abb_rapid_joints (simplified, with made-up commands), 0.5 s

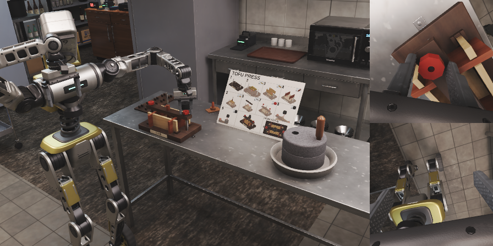R joints 150 42 -108 111 -42 98 -115, 302 -158 1260, 0 0 -100, 0 -100 0, 110. L joints 42 90 -46 109 -91 87 154, 346 445 988, -1 -1 -100, -71 -71 1, 42. Torso joints 462. Base. Camera 1511 -757 1760, -63 64 -45, 73 68 -6
T_ROB_R: MoveAbsJ [150.1,42.4,-108.2,111.3,-41.5,98.0,-114.8], v10, fine, tool0;
T_ROB_R: g_MoveTo 110.0;
T_ROB_L: MoveAbsJ [42.1,90.3,-45.9,109.0,-90.5,86.5,153.9], v10, fine, tool0;
T_ROB_L: g_MoveTo 41.8;
Set_torso [461.6];
Set_base [0.0,0.0,0.0];

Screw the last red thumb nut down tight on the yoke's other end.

T_ROB_L: MoveAbsJ [41.5,90.3,-45.3,109.3,-91.0,86.5,121.8], v10, fine, tool0;
T_ROB_L: g_MoveTo 26.8;
Set_base [0.2,0.0,0.0];
